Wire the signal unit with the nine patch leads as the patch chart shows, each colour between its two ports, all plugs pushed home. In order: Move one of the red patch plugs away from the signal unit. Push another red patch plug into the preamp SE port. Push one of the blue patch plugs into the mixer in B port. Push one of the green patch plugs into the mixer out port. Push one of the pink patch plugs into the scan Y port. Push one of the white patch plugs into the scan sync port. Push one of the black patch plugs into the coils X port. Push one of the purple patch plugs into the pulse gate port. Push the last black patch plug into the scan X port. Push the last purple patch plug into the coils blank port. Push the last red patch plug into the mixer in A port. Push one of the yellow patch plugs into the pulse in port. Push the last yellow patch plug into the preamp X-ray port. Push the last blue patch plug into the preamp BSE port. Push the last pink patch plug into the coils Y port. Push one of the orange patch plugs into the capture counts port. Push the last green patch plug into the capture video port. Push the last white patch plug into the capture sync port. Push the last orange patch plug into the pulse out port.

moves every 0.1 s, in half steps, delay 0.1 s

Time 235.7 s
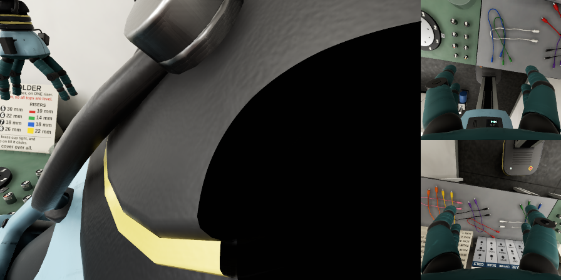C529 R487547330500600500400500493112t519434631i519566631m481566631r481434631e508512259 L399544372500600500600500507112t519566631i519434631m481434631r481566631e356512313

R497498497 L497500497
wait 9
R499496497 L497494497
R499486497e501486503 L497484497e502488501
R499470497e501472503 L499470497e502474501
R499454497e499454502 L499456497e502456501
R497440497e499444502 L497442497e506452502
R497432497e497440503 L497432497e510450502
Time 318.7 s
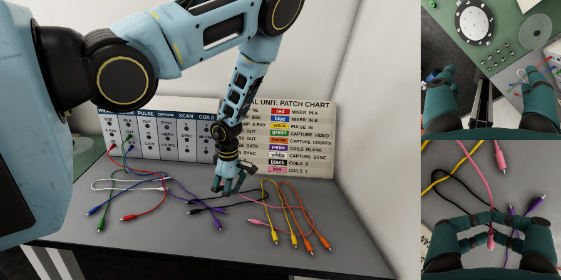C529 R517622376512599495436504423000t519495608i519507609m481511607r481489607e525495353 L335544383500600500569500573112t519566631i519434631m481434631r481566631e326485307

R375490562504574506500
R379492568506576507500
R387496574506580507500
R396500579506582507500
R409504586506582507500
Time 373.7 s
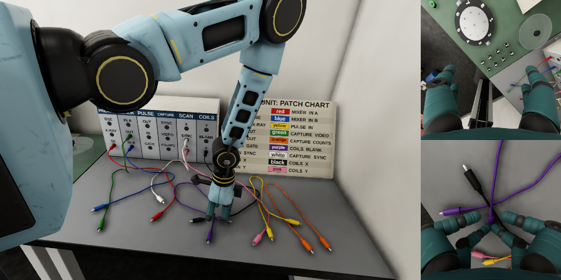C529 R512629357500600500530500595026t519479609i519521609m481506629r481494629e526499353 L335545383500600500569500573112t519566631i519434631m481434631r481566631e326485307

R527500478500534500500m500495499r500505499
R520500480500538500500m500493498r500506498
R516502480500540500500m500491497r500507497
R515502478500540500500m500490496r500508496
R517502472500536500500m500489495r500506497
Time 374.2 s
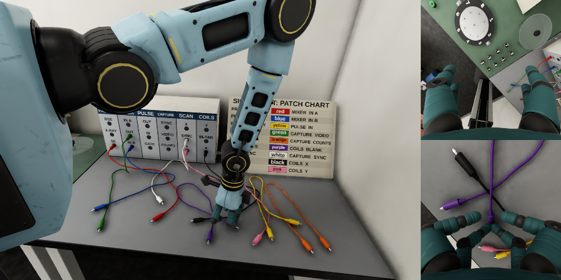C529 R517629353499600500550500587026t519479609i519521609m481506630r481494630e528499349 L335544383500600500569500573112t519566631i519434631m481434631r481566631e326485307

R522502457500528500500m500491496r500503499
R522502453m500496498r500502499
R511500470500508500500m500498499
R500500496500504500500m500498498r500504498
R493502514m500496498r500506497
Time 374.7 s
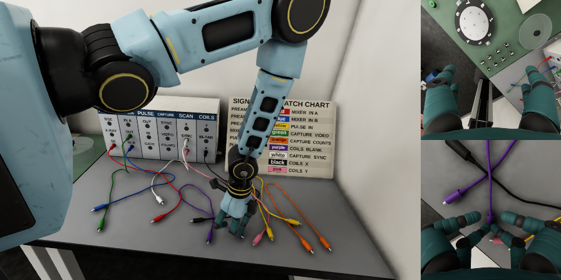C529 R521629347500600500564500577026t519479609i519521609m481506630r481493630e531499343 L335544383500600500569500573112t519566631i519434631m481434631r481566631e326485307

R491502518
Rm500497499r500503499
Rm500498499r500502499
hold
Rm500497499r500503499
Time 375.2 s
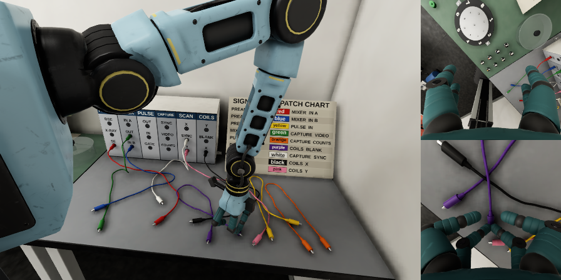C529 R520629349500600500565500576026t519479609i519521609m481506629r481494629e530499345 L335545383500600500569500573112t519566631i519434631m481434631r481566631e326485307

Rm500495499r500505499
Rm500494499r500506498
R499496497m500514497r500473503
R500492500m500523483r500462501
R500486500t500501499i500498499m500526496r500470501
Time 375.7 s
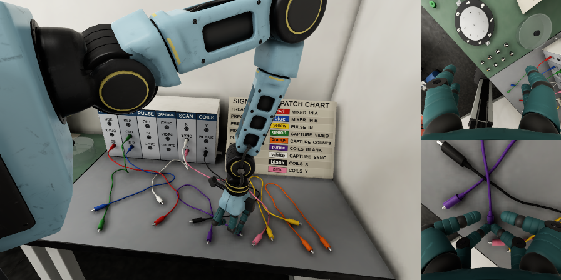C529 R519629349500600500565500576026t519479609i519521609m481507629r481490630e530499345 L335544383500600500569500573112t519566631i519434631m481434631r481566631e326485307

R500480500t500503498i500494497m500518505r500492498
R499480497t500499500i500500501m500516504r500494494e497482490
R499484497t500499501i500502501m500497486r500508481e500486487
R499490497m500493484r500508482
Rm500492487r500509486
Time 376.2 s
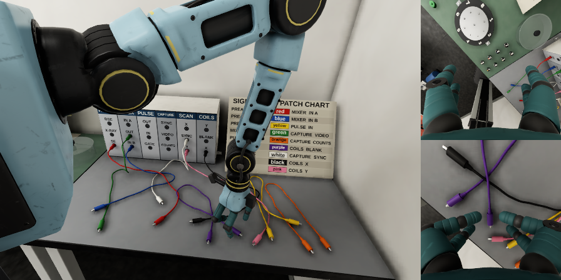C529 R520626350500600500565500576025t519479609i519520609m481532620r481467621e529495343 L335544383500600500569500573112t519566631i519434631m481434631r481566631e326485307

Rm500493493r500507491
Rm500494496r500507495
Rt500505497i500492496m500493497r500507497
R500498496t500499500i500500501m500500499r500500499
R499498497t500498501i500501501m500499500r500501500
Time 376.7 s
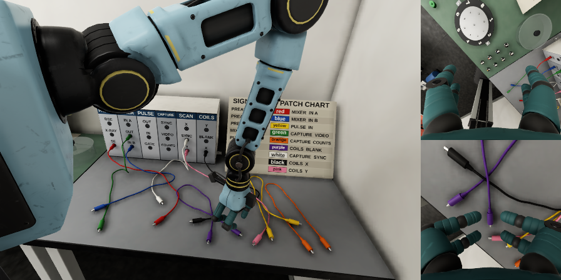C529 R519626350500600500565500576023t519480608i519520608m481522609r481478610e529495343 L335544383500600500569500573112t519566631i519434631m481434631r481566631e326485307

R498502499502500501500r500501500
R495508502503500503500
R492516505505500504500i500501500
R492520505
R494516504
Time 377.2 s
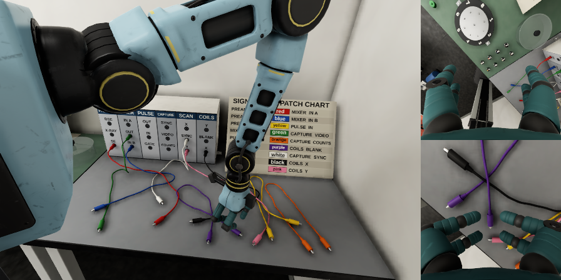C529 R519627350498600501565500576025t519479609i519520609m481521609r481479609e530496342 L335544383500600500569500573112t519566631i519434631m481434631r481566631e326485307

R496510500502500501500e507514492
Re505504491
hold
hold
hold
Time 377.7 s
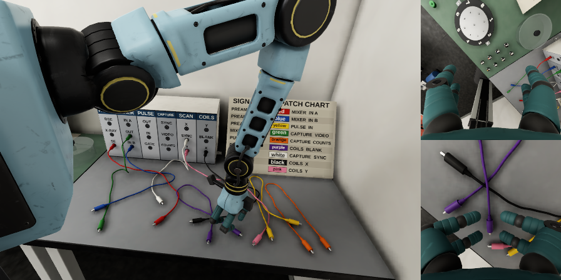C529 R518629351498600503565500576026t519479609i519521609m481521609r481479609e531499341 L335544383500600500569500573112t519566631i519434631m481434631r481566631e326485307

hold
R496506499500498500500
R494514500499496502500
R491524501
R491530501
R494530500500498500500
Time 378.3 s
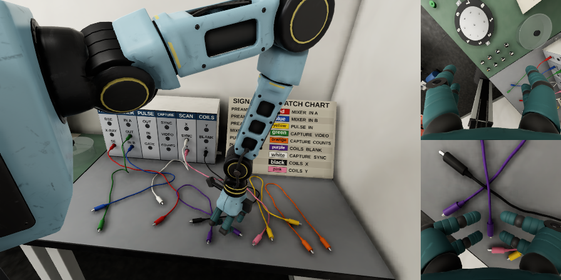C529 R517632351497600502564501577026t519479609i519521609m481521609r481479609e532501342 L335544383500600500569500573112t519566631i519434631m481434631r481566631e326485307

R499526497
R499520497
R499512497
R499506497
hold
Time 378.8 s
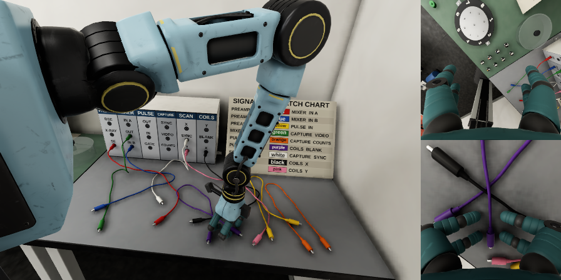C529 R517636352497600502563501577026t519479609i519521609m481521609r481479609e533507343 L335544383500600500569500573112t519566631i519434631m481434631r481566631e326485307

R499502497
hold
Rr500499500
hold
Rt500505500i500495500m500496501r500504501
R499502497r500504501
R499504497t500505500i500495500m500496501r500504501
R501506498t500505500i500495500m500496501r500505501
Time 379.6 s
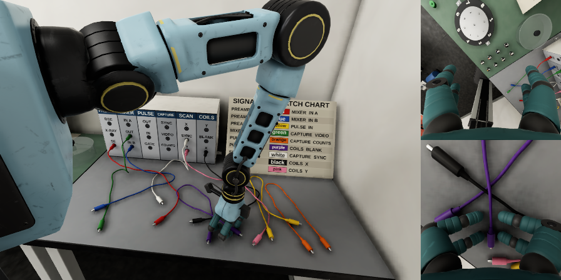C529 R517637351497600502563500577018t519483609i519517609m481517608r481483609e533507343 L335544383500600500569500573112t519566631i519434631m481434631r481566631e326485307

Rt500505500i500495500m500496501r500504501
R500508500t500505500i500495500m500496501r500504501
Rt500505500i500495500m500496501r500504501
R500508500t500505500i500495500m500502501r500499501
Rt500505500i500495500
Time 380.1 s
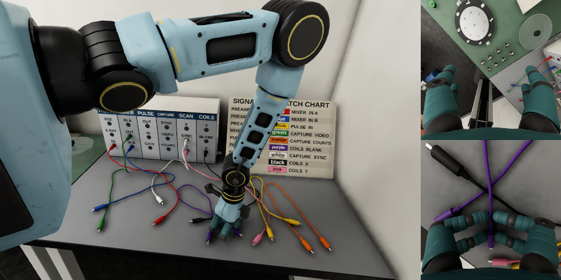C529 R517637351497600502563500577003t519491609i519510609m481513608r481488608e533507343 L335544383500600500569500573112t519566631i519434631m481434631r481566631e326485307

R500510500t500505500i500495500
Rt500501499i500497499m500498500r500502500
Rt500506495i500490493m500490495r500509495
Rt500510491i500485487m500485489r500515489
R500506500t500511491i500484486m500484488r500516488
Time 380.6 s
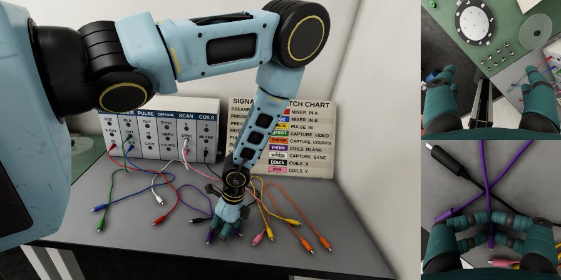C529 R516637351497600502563500577000t519493608i519508608m481512606r481489606e533508343 L335544383500600500569500573112t519566631i519434631m481434631r481566631e326485307

R500502500m500485489r500515489
R500494500
R500484500
R500472500t500509493i500486488
R499462497
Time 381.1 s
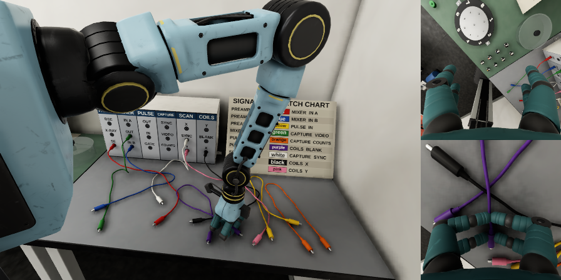C529 R517636352497600502563501577000t519495607i519506607m481511607r481490607e533506343 L335544383500600500569500573112t519566631i519434631m481434631r481566631e326485307

R500458496
R500462496
R501472498
R501482498
hold
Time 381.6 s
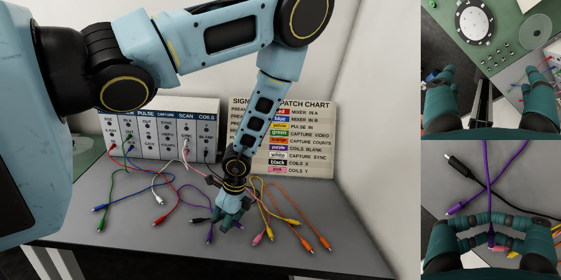C529 R517629352497600502563500577000t519495607i519506607m481511607r481490607e531499342 L335544383500600500569500573112t519566631i519434631m481434631r481566631e326485307

hold
hold
R494496498500510500500
R487494500500522500500
R475490504502550501500
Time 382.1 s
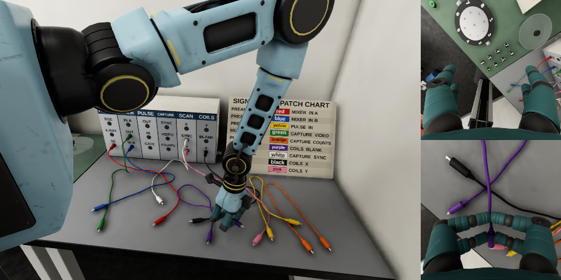C529 R516628352497600502567501575000t519495607i519506607m481511607r481490607e531498341 L335544383500600500569500573112t519566631i519434631m481434631r481566631e326485307

R462486510502576501500
R452482521502598501500
R444482530502608501500
R438482541502612501500
R430482546501614503500
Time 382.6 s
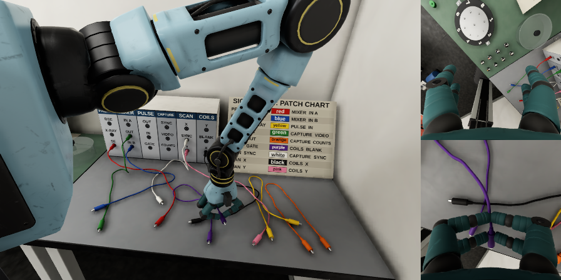C529 R507625357499600504598500519000t519495607i519506607m481511607r481490607e534501334 L335544383500600500569500573112t519566631i519434631m481434631r481566631e326485307

R423484553501612503500
R417484552501612503500
R411486550501610503500
R407486549502608501500e496568550
R404488546502608501500
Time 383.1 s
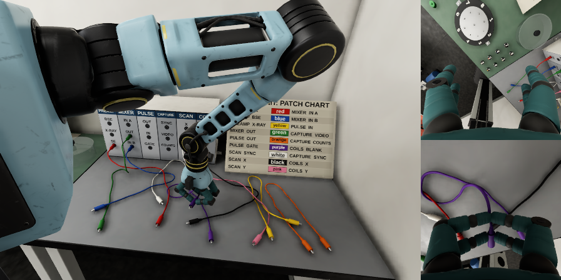C529 R490622367501600505582502443000t519495607i519506607m481511607r481490607e535513337 L335544383500600500569500573112t519566631i519434631m481434631r481566631e326485307

R401488542502608501500
R403490537501610503500
R403490532501612503500
R407492532501612503500i500486488
R410494529501612503500
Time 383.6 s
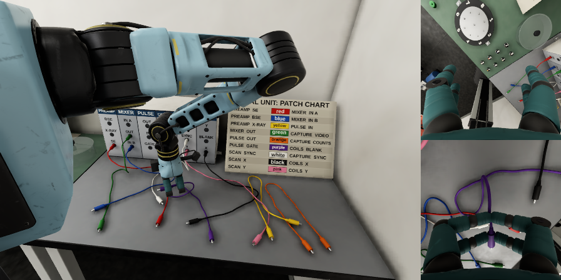C529 R472621375504600503527502404000t519495607i519506607m481511607r481490607e531521351 L335544383500600500569500573112t519566631i519434631m481434631r481566631e326485307

R415494533501614503500
R419496534500614504500
R425496541500614504500
R432498545500614504500
R438498552501616503500e446510553
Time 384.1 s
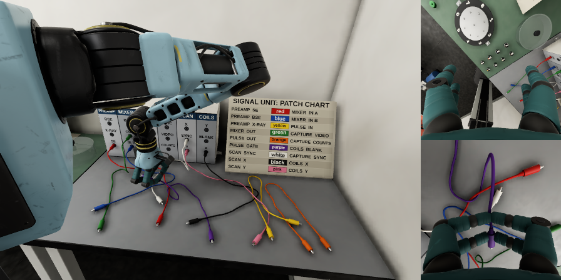C529 R454620384503600500442502419000t519495607i519506607m481511607r481490607e518528369 L335544383500600500569500573112t519566631i519434631m481434631r481566631e326485307

R443500556501616503500
R448500560501616503500
R454502562500614504500r500515488
R455504575502600505500
R458506591503582503500
